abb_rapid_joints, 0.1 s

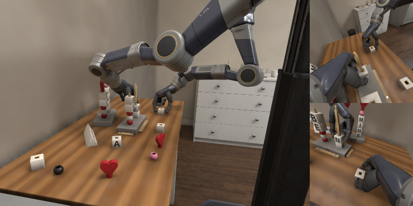R joints 55 -16 -27 97 35 -62 -33, 396 -175 23, 1 42 -91, 100 1 2, 27, tips 15 17 124, 15 76 125, 6 44 74, -10 40 66, -22 39 60. L joints -9 54 -26 24 64 -85 -69, 492 -40 76, -41 -1 -91, -1 100 0, 24, tips 14 -19 124, 15 -73 126, 6 -44 74, -10 -40 66, -22 -39 60. Torso joints 665. Base. Camera 262 718 321, 18 -94 -28, -98 -19 2
T_ROB_R: MoveAbsJ [54.5,-16.1,-26.6,97.1,34.5,-62.0,-33.4], vmax, fine, tool0;
T_ROB_R: g_MoveTo 27.4;
T_ROB_R: Set_thumb [15.2,17.5,124.0];
T_ROB_R: Set_index [15.5,75.9,125.5];
T_ROB_R: Set_middle [6.3,43.9,73.7];
T_ROB_R: Set_ring [-9.8,39.9,65.9];
T_ROB_R: Set_little [-21.5,39.0,59.8];
T_ROB_L: MoveAbsJ [-9.1,54.0,-26.0,24.0,64.4,-85.2,-69.0], vmax, fine, tool0;
T_ROB_L: g_MoveTo 24.4;
T_ROB_L: Set_thumb [14.5,-19.1,124.4];
T_ROB_L: Set_index [14.7,-73.3,126.0];
T_ROB_L: Set_middle [6.4,-43.6,73.8];
T_ROB_L: Set_ring [-10.0,-40.0,66.1];
T_ROB_L: Set_little [-21.5,-39.1,59.6];
Set_torso [664.7];
Set_base [0.0,0.0,0.0];

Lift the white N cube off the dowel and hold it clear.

T_ROB_R: g_MoveTo 27.8;
T_ROB_R: Set_thumb [15.3,17.1,124.0];
T_ROB_R: Set_index [15.5,76.0,125.5];
T_ROB_R: Set_middle [6.3,43.9,73.8];
T_ROB_R: Set_ring [-9.8,39.8,65.9];
T_ROB_R: Set_little [-21.1,39.5,59.5];
T_ROB_L: MoveAbsJ [-9.1,54.0,-26.0,24.1,64.4,-85.2,-69.0], vmax, fine, tool0;
T_ROB_L: g_MoveTo 17.5;
T_ROB_L: Set_thumb [14.5,-23.5,124.4];
T_ROB_L: Set_index [14.7,-66.1,124.9];
T_ROB_L: Set_middle [6.4,-43.7,74.0];
T_ROB_L: Set_ring [-10.0,-40.1,66.2];
T_ROB_L: Set_little [-21.2,-39.2,59.0];
Set_base [0.1,-0.1,0.0];
